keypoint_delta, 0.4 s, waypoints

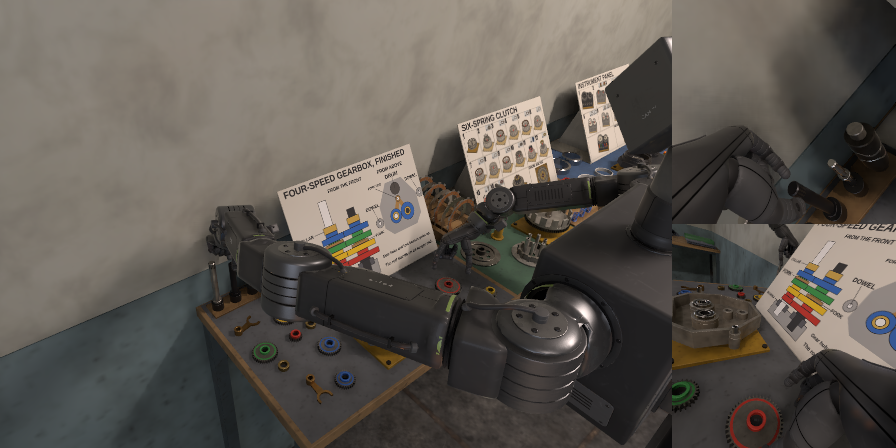R 310 774 936, -8 90 -42, -98 0 19, 47, tips 13 -2 104, 12 80 105, 6 37 63, -8 34 55, -18 33 50. L -214 699 852, -2 100 4, 49 4 -87, 13, tips 12 -21 105, 13 -57 105, 5 -36 62, -9 -34 55, -18 -33 50. Base. Camera 825, 2 57 82, 100 -3 0

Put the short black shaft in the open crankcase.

R500500500t500500500i500500500m500500499r500500500l500500500 L500512500502501497497500505t500500500i500500500m500500500r500500500l500500500 B500500500
